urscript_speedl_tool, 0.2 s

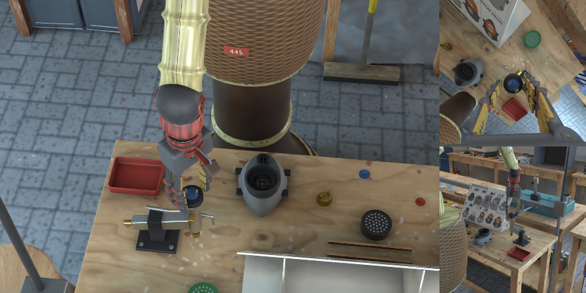R -101 1215 819, 1 100 0, -76 0 -65, 54. Camera 1405, -3 79 61, 100 4 0

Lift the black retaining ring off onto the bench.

speedl(in_tool([0.000, 0.000, 0.000, 0.00, 0.00, 0.07]), a=5)
rq_move(186)
